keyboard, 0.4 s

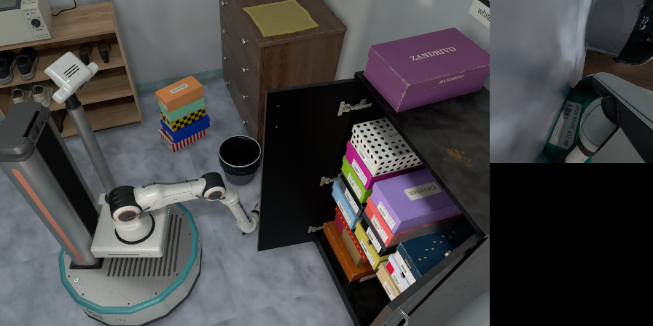R 189 1844 1183, 85 50 18, -21 0 98, 136, tips 22 -33 165, 29 163 166, 5 165 166, -18 169 160, -39 159 137. Base. Camera 1870, 0 77 64, 100 0 0

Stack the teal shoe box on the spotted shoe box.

> d6 r1 w2 thumb 0 8 3 index 0 -5 3 middle 0 -4 2 ring 0 -1 1 little 0 -6 5
